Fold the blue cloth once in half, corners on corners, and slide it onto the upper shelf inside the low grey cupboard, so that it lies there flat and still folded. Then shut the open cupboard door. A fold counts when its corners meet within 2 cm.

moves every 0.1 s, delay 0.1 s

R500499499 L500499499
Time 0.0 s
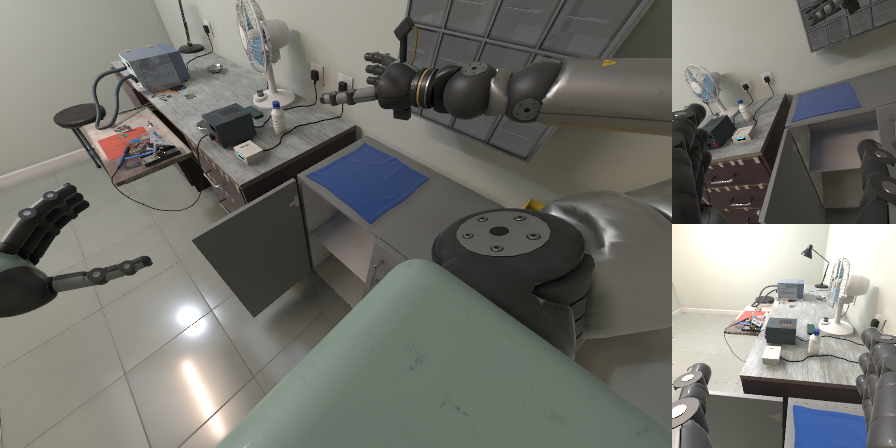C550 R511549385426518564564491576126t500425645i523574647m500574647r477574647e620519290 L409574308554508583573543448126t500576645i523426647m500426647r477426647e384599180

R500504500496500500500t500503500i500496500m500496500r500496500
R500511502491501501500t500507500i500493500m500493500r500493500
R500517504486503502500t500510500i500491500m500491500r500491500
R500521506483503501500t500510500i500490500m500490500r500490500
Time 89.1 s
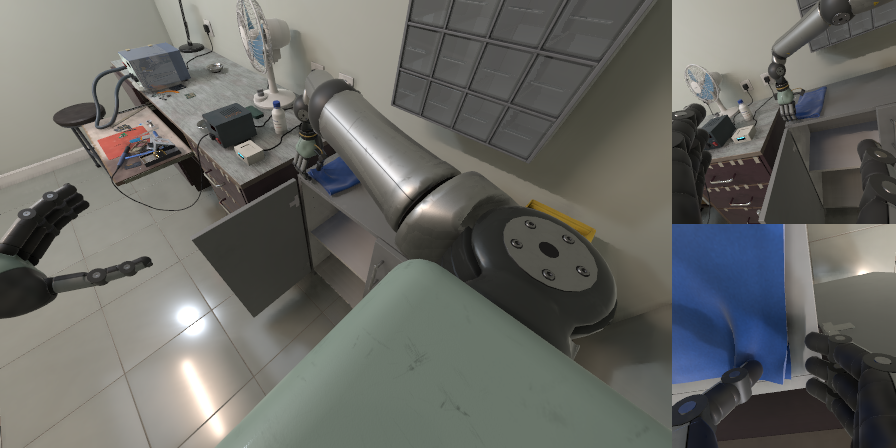C550 R481640429499600506419503441037t500472645i523527646m500527646r477526646e503549353 L409574308555508583573543448126t500576645i523426647m500426647r477426647e385599180

R503500499
hold
hold
hold
R502501498
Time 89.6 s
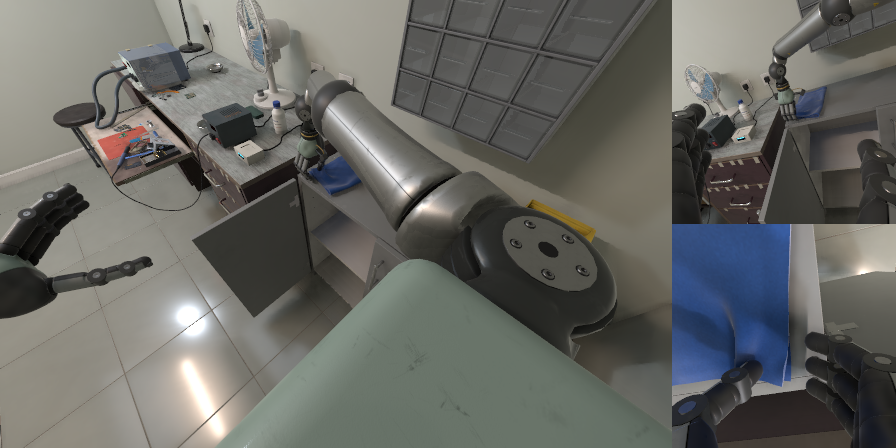C550 R482640429499600507419503441037t500472645i523527646m500527646r477526646e504550353 L409574308555508583573543448126t500576645i523426647m500426647r477426647e385599180

R502504498
R502505498
R502504498
hold
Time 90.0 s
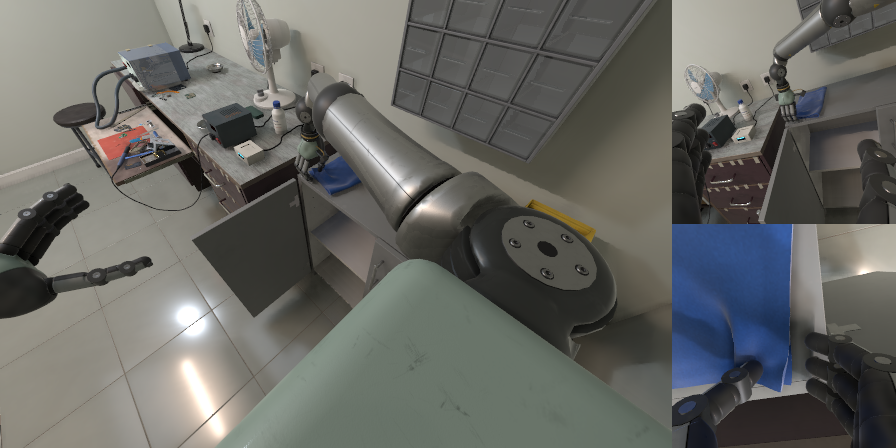C550 R482641430499600507419504441037t500472645i523527646m500527646r477526646e504551354 L409574308555508583573543448126t500576645i523426647m500426647r477426647e385599180

hold
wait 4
R502502498t500502500i500497500m500497500r500498500
R503503499500500500500t500504500i500495500m500496500r500496500
R504502500500500499500m500496500
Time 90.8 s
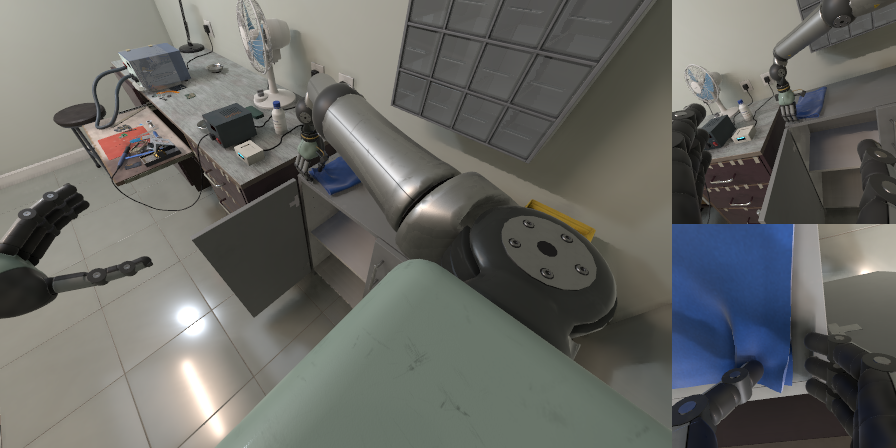C550 R482641430500600507419504441033t500474644i523524646m500524646r477525646e504551354 L409574308555508583573543448126t500576645i523426647m500426647r477426647e385599180

R504502499t500503500i500495500m500496500r500496500
R504502500500500500500t500503501i500495500m500496500r500496500
R504502500501500500500t500503501i500495500m500496500r500496500
R504502499501500499500i500495500m500496500r500496500
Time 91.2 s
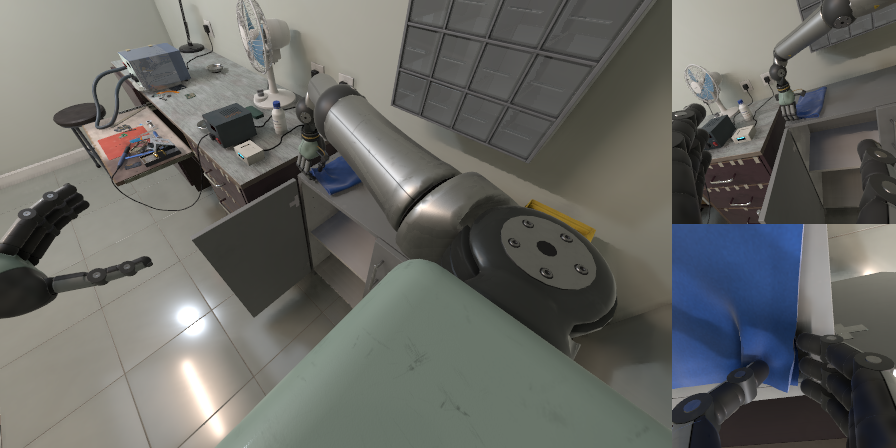C550 R483641431501600508419506441024t500479644i523519646m500520646r477521646e505552354 L409574308555508583573543448126t500576645i523426647m500426647r477426647e385599180

R504502499t500503501i500495500m500496500r500496500
R504502500501500499500t500503501i500495500m500496500r500496500
R504502500501500499500t500503501i500495500m500496500r500496500
R504502499501500499500t500503501i500495500m500496500r500496500
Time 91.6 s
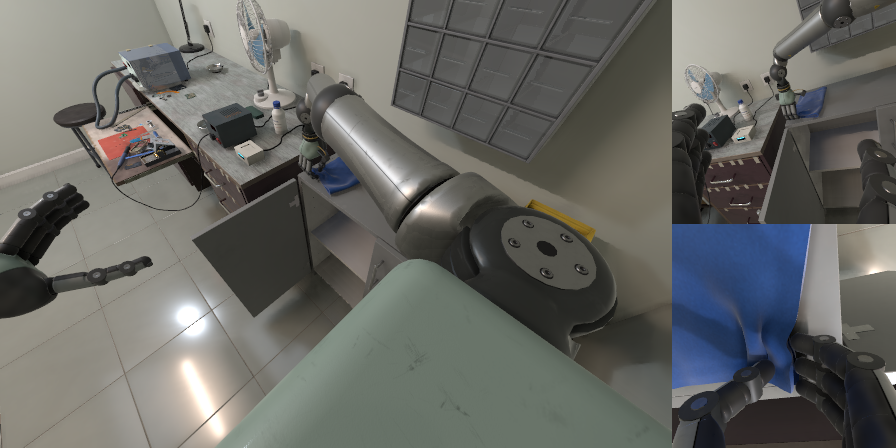C550 R484641431503599510420508441015t500484644i523514647m500516646r477516646e504551353 L409574308555508583573543448126t500576645i523426647m500426647r477426647e385599180

R504503500501500499500t500503501m500495500r500496500
R503502499501500499500t500503501m500495500r500496500
Rt500502499i500498499m500498499r500499499
R502503498t500511495i500492497m500493497r500494498
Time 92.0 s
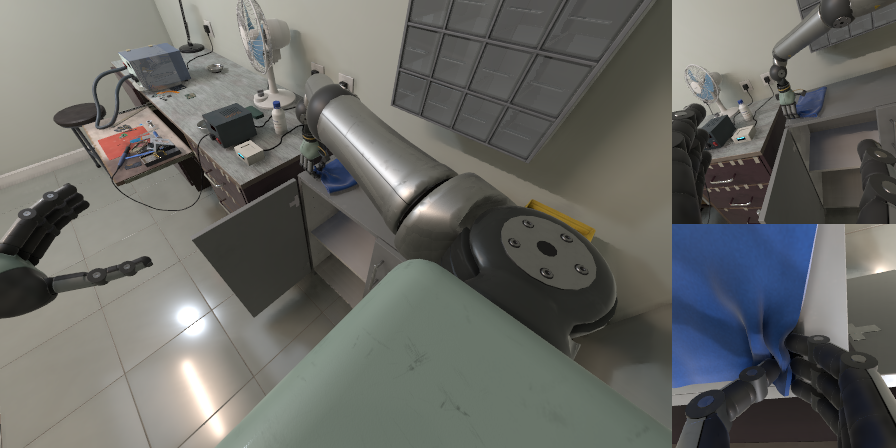C550 R485641432505599511420511441007t500488644i523511647m500513647r477512646e502551353 L409574308555508583573543448126t500576645i523426647m500426647r477426647e385599180

Rt500518491i500488495m500489495r500490496
Ri500490496
Rt500513494m500490497r500495499
Rt500510495i500496499m500491497r500499500
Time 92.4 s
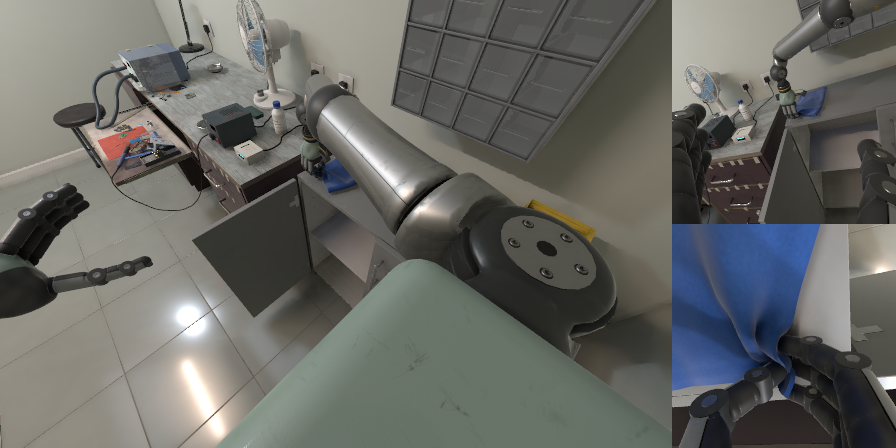C550 R485642432505599511420511441001t500493642i523503644m500512646r477503643e502551352 L409574308555508583573543448126t500576645i523426647m500426647r477426647e385599180

R500501498t500509496i500497499r500501501
Rt500507497i500498500m500492498
Rt500506498m500493498r500502501
R500499497t500504498i500499500r500503501
R500496497t500504499m500494498
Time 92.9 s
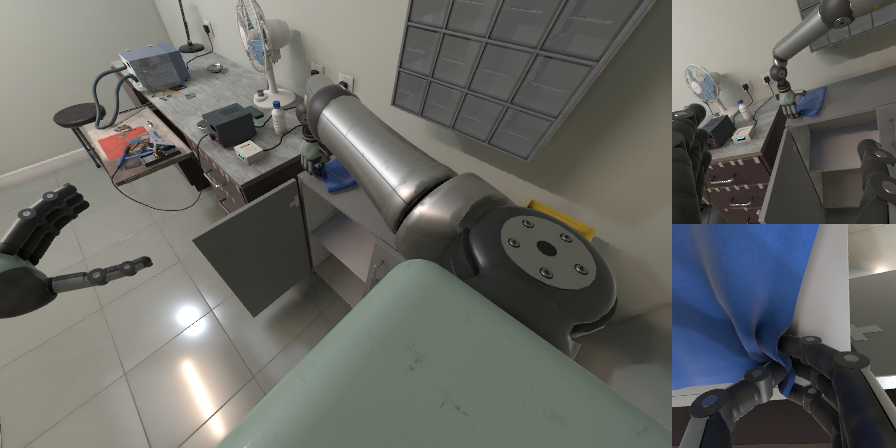C550 R485642432505599511420511441002t500493642i523504645m500512646r477504644e502551353 L409574308554508583573543448126t500576645i523426647m500426647r477426647e385599180

R500492496501499501500t500502499i500501500
R500488495502498501500t500502500m500495499r500502501
R500486495502498501500t500501500
R500486496502499501500m500496499r500502501
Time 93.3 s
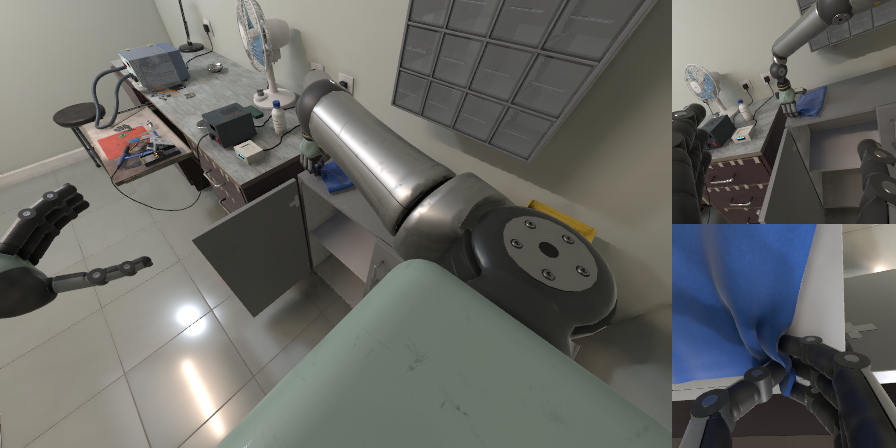C551 R485639431504599512420511440002t500492643i523504645m500512647r477507645e497548350 L409574308555509583573543448126t500576645i523426647m500426647r477426647e385599179

R500487496502499501500t500501500i500500501
R500488496t500499501i500501501m500497499
R500491497501499501500r500501501
R500495498t500499501
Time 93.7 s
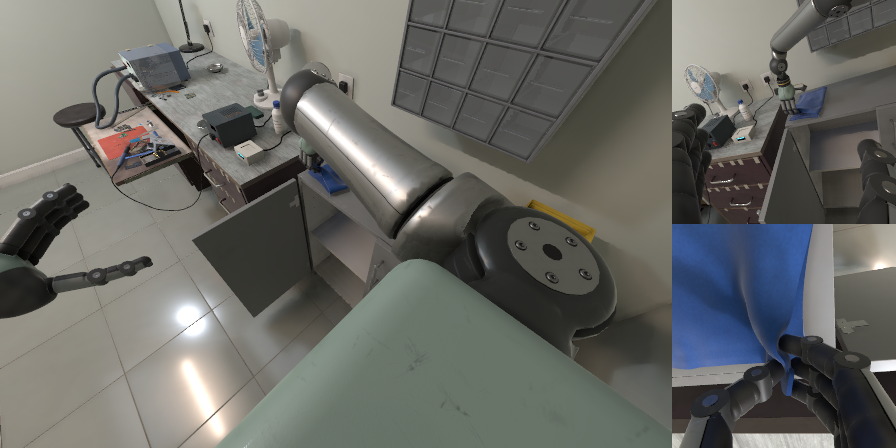C550 R485634430502599515421511439003t500492644i523505646m500512647r477508645e493543347 L409574308555508583573543448126t500576645i523426647m500426647r477426647e385599180

hold
Rt500499500
hold
hold
hold
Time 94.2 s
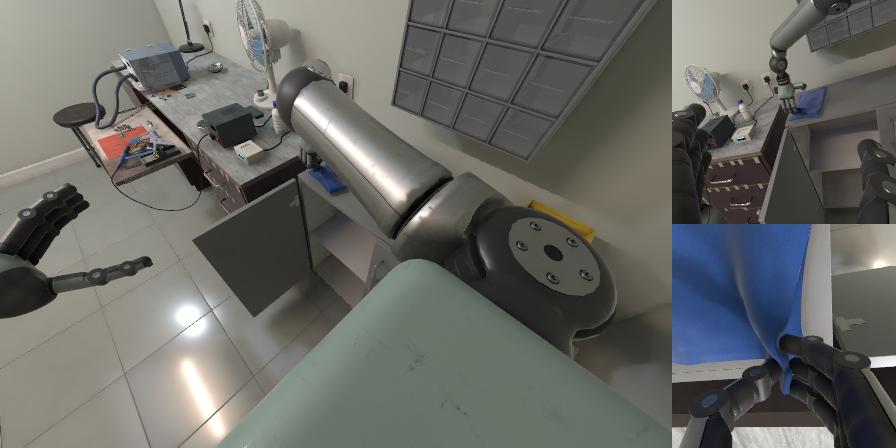C550 R484633430502599515422511439004t500490644i523505646m500511647r477509646e492542346 L409574308555508583573543448126t500576645i523426647m500426647r477426647e385599180

R501504500499499500500
R501509503498498500500
R502513504497498500500
R502513504497498501500
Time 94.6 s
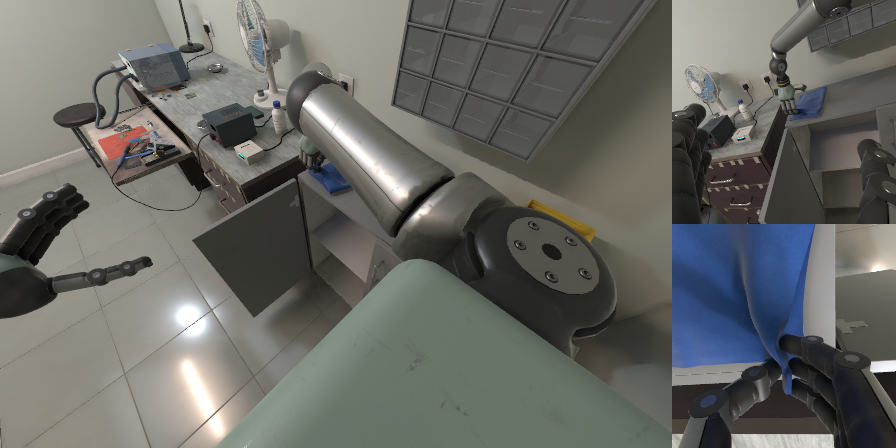C550 R484636431502599513423510437004t500489644i523505646m500511647r477509646e495544348 L409574308554508583574543448126t500576645i523426647m500426647r477426647e385599180

R503512502497498501500m500499500r500501500
R503508501499499502500
R502504500500500501500i500501501
hold
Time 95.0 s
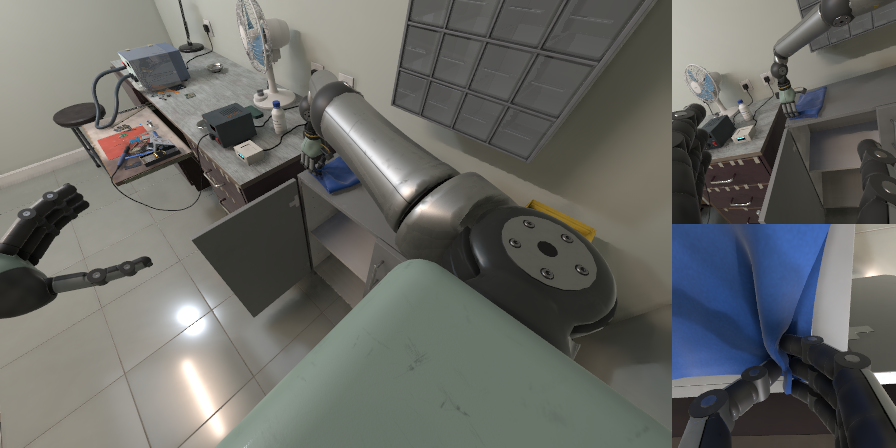C551 R485640432500599510424507436004t500489644i523506646m500511647r477510646e503550353 L409574308554509583573543448126t500576645i523426647m500426647r477426647e385599179

hold
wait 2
R501501498
hold
R501501498
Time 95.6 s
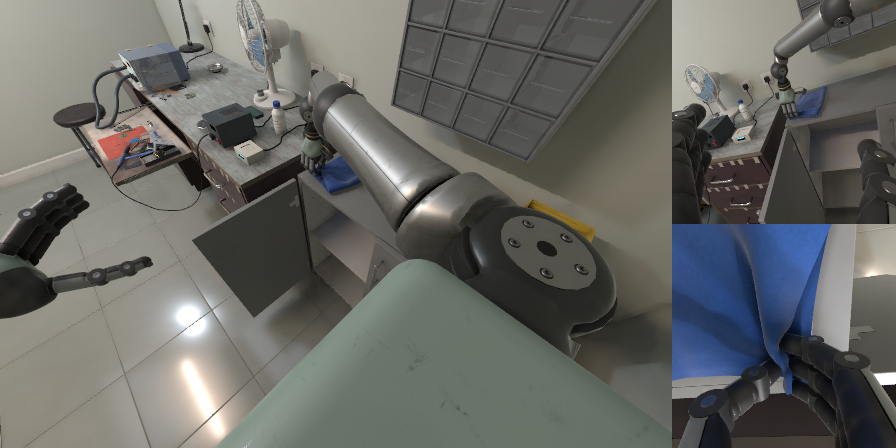C550 R485641433500599510424507436004t500489644i523506647m500511647r477510646e505551354 L409574308555508583573543448126t500576645i523426647m500426647r477426647e385599180

hold
R501501498
R501501498
hold
R501501498
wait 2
R501501496499500501500
R501501493498499501500
R501501490497498501500
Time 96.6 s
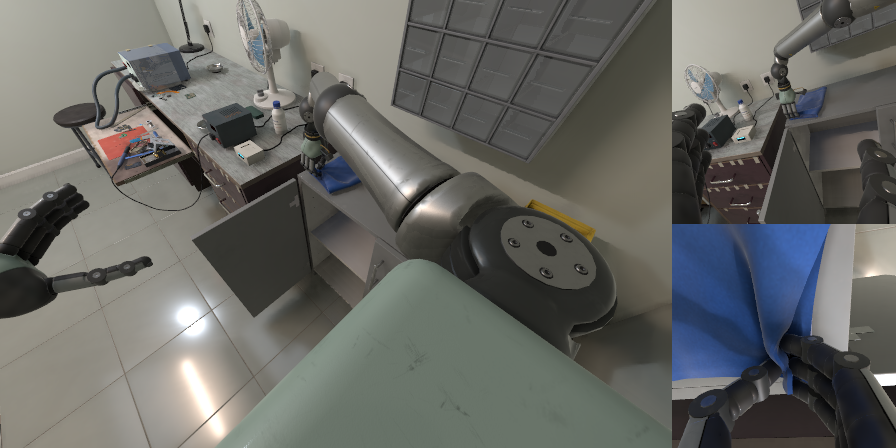C550 R485641432500600510424506436004t500489644i523506646m500510647r477510646e505551354 L409574308555508583573543448126t500576645i523426647m500426647r477426647e385599180

R500501487497498502500
R500501486496498502500
R499501486496498502500
R500502487496498502500
